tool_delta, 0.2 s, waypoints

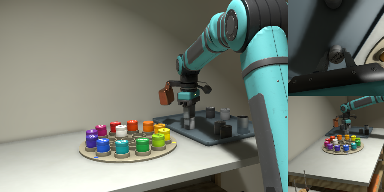R 167 325 1264, 0 100 0, -51 0 -86, 41. Camera 362, -1 17 99, 100 5 0

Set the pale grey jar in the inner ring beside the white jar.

R500500501500500500491
